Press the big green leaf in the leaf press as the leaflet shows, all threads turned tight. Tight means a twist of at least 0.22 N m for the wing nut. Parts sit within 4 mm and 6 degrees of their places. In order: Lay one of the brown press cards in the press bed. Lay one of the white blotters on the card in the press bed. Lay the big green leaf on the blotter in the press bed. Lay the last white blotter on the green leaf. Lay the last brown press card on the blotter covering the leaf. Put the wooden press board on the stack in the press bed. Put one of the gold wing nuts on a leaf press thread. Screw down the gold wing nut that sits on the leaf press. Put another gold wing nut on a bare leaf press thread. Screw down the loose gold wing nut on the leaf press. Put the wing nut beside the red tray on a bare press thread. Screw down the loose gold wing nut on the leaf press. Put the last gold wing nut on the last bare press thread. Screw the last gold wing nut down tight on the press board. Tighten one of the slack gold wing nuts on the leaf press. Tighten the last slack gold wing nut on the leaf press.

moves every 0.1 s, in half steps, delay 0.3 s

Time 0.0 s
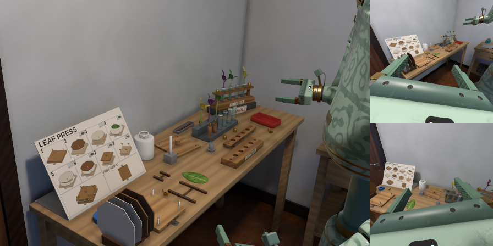C525 R599641632408508537534471589110e667567621 L540661441480507598594528518110e608616404

hold
B502500496
B507500487
B514500474
B520499461
B526498451
B530498443
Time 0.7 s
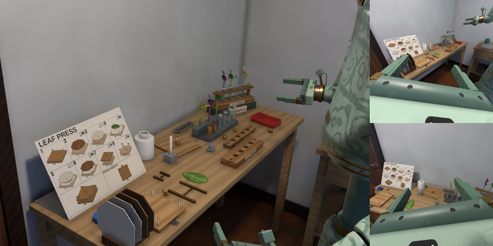C525 R603641634409507541537471588110e669567620 L536661445483506598595528514110e602616405

B533498439
B533498437
B532498439
B530499442
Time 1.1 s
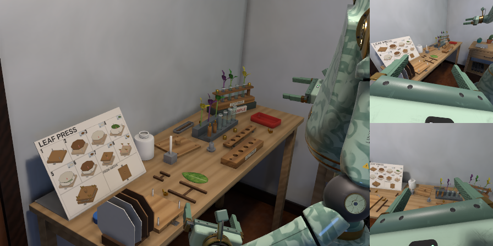C525 R614641641417508555551471581110e678567616 L517661465500507600596528498110e577616415

B526499450
B521499460
B515499472
B508500486
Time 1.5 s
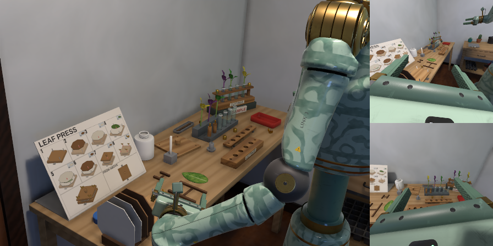C525 R627641646428508568564471571110e686567611 L502662489517507598594527482110e553616430

hold
hold
hold
hold
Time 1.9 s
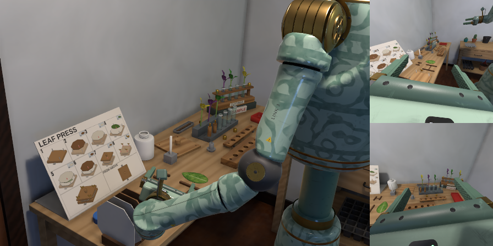C525 R632641647431508572568471568110e689567609 L498661498522507597593527477110e546616435

hold
hold
R499498502502502501500
R495496509504510501500
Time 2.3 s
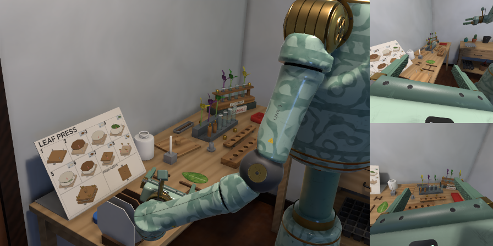C525 R632641647431508572568471568110e689567609 L498661497522507597593528477110e546616435

R490496520506518502500
R485496529506528502500e493524494
R479496536506536500500e489532495
R475500537502542499500e486542492
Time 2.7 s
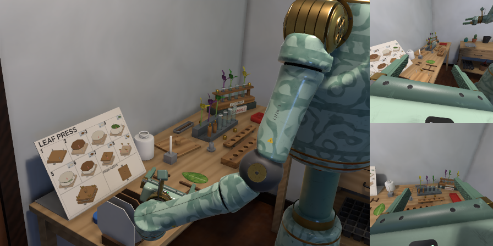C525 R630641650438505579574469560110e689569608 L499661497522507597593528477110e546616435

R470506533497546497500e480550490
R459512526489548495500e469554491
R444520515477546493500e459558492
R424526503467540493500e449560496
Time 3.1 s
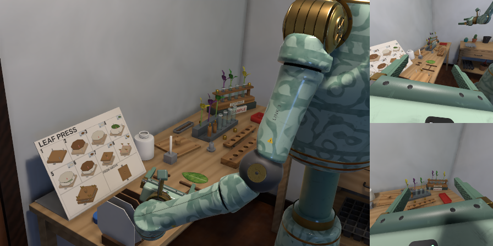C525 R625641657462504592587468537110e685578606 L498661497522507597593528477110e546617435

R400528486455528491500e438560499
R374522466446514491500e427556502
R353510448442498492500e417550506
R332494431440482493500e408542509
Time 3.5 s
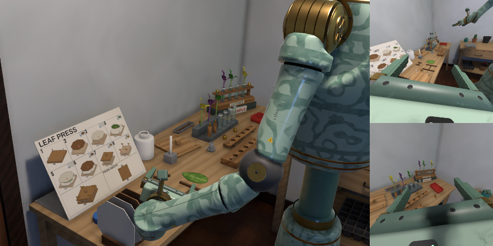C525 R609646658491527596593468518110e675591605 L498662497522507597593528477110e546616435

R320472415443464496500
R318448400449450498500
R329428391456440502500e403510512
R347414386465436505500e410502510
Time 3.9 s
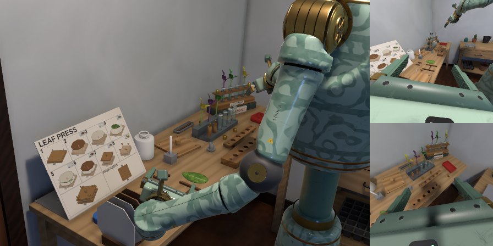C525 R574645644484564575588475540110e655601606 L498661497522507597593528477110e546616435

R372406389473436507500e416496509
R393404395481436507500e425490508
R419412406487444509500e438488507
R443424421493454509500e453486505
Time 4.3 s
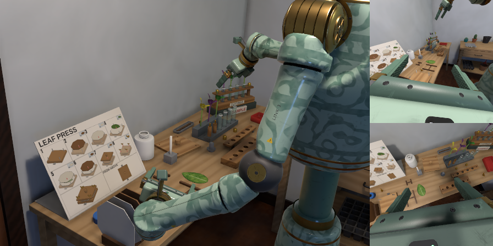C525 R541627620456579542560492579110e635602608 L498661497522507597593528477110e546616435

R465446442496466507500e466490503
R481466465496478505500e481494501
R492486485
R499496496500498500500
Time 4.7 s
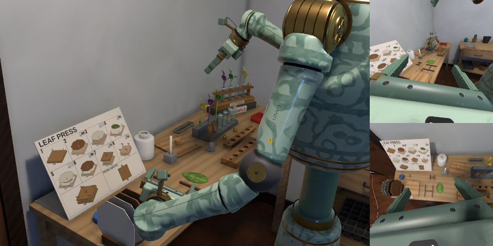C525 R527611603441578519529499596110e623599609 L498662497522507597593528477110e546616435

R502500501500500500500
hold
hold
L500498500499502502500
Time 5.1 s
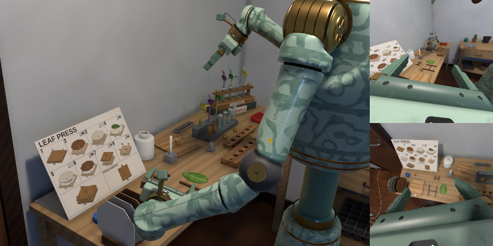C525 R526609601439578516525500597110e622599609 L498662497522507597593528477110e546616435

L500494506501506511500
L498486514504510524500
L495478524504518538500
R500500500 L493470531506526554500e474492505
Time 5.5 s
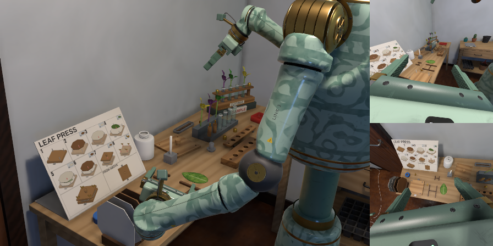C525 R526609601439578516525500597110e622599609 L498661497523507597592531476110e545616435

L494466536509534569500e465490505
L493460538514542581500e462488510
L493456540516550590500e459486513
L493452540520556599500e455482512
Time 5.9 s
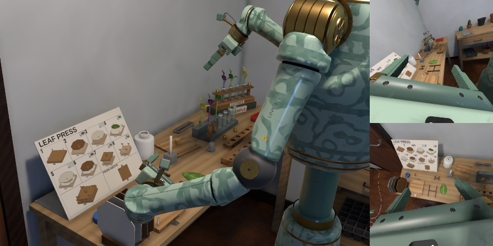C525 R526609601439578516525500597110e622599609 L497655504536515592568563463110e540615437

L492452537526564607500e452478513
L488450534529572610500e448476514
L485448531530580613500e446472514
L480446526532588615500e447468512
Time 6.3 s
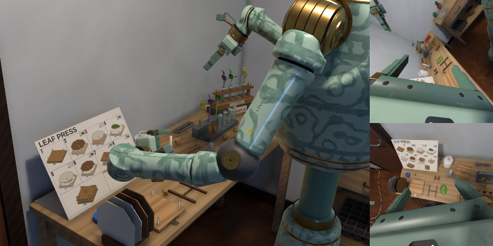C525 R526609601439578516525500597110e622599609 L495645512553537576490592463110e531611439

L476446520532596613500e449464512
L473444515527602610500e451462513
L471442513522604604500e454462510
L468438510518604599500e455460506
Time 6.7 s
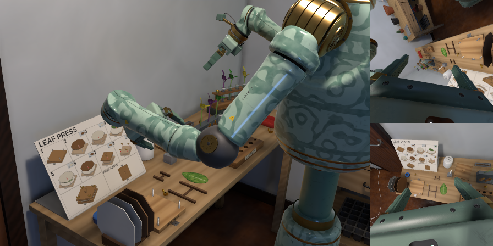C525 R526609601439578516525500597110e622599609 L491634518549569553415550515110e520605442

L469436508511604593500e459460505
L469436506503600586500e463460506
L472436504496594580500e467462505
L476438504492586571500e470464502
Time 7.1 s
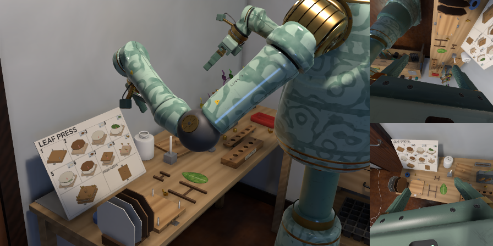C525 R526609601439578516525500597110e622599609 L484621520521592534441484579110e510596444

L479440502490580564500e475466499
L483446501487570554500e479470500
L487452501487556546500e483474501
L491460502487544538500e487478501
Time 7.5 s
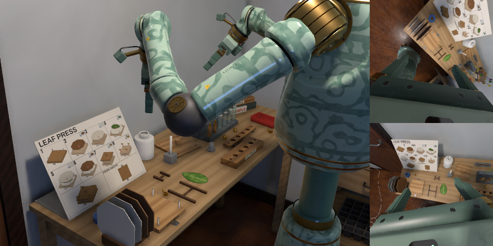C525 R526609601439578516525500597110e622599609 L479608521487596526515476596110e504588444

L494468500490534528500e490482499
L496478499493524519500
L498488499495512511500
hold
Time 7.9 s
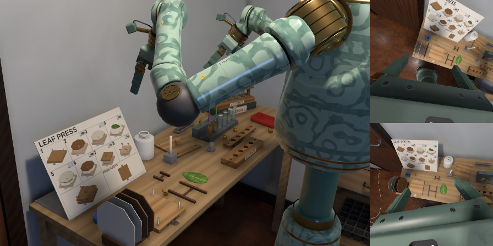C525 R526609601439578516525500597110e622599609 L477599521468592524552496586110e501584444

L502500501500500500500
hold
hold
hold
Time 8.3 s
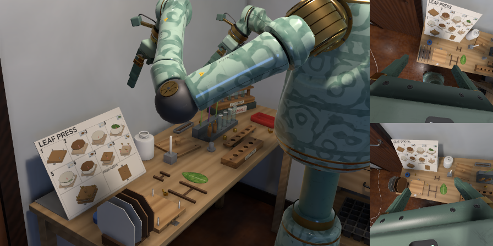C525 R526609601439578516525500597110e622599609 L476597521465590524556500583110e500583444

hold
R500502500 L500502500
R500508500e502496513 L500508500e494494492
R502516501e504496522 L501516498e489492487
R502524501e504504522 L501522498e489500487
R501530498e503512518 L500530500e490512491
R500536500e503520518 L500538500e492520491
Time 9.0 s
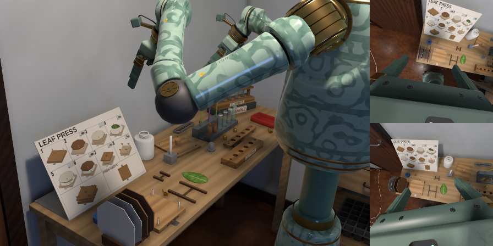C525 R526610601439578516525500597110e623598611 L476599521465590524556500583110e499582443

R500544500e504526516 L501544498e494526490
R502550501e505530512 L502550501e496532491
R502550499e506532510 L502550501e498532493
R500544500e502530509 L501542498e495532495
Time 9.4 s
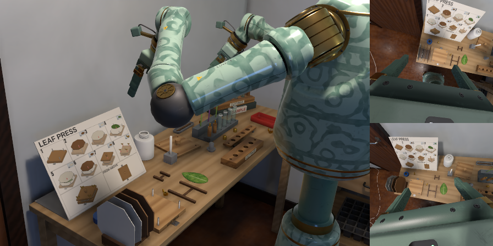C525 R526617601439578516525500597110e623602615 L476606521465590524556500583110e498586441

R500538500e500530508 L501538498e495532496
R501540498e500532508 L500540500e497532497
R501540498e500532506 L500540500e497532497
R500538500e500532506 L500538500e497532497
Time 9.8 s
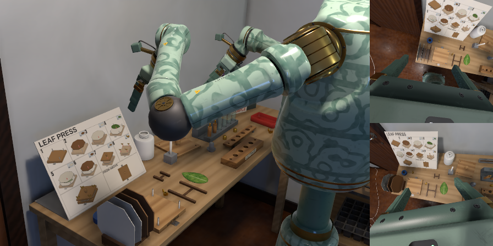C525 R526628601439578516525500597110e624609617 L476616521465590524556500583110e497593440

R502536501e500532506 L502536501e497532497
R502540501e500532506 L502540499e497534497
R500542500e500534506 L501542498e497534497
R500540500e498534506 L500540500e496534499
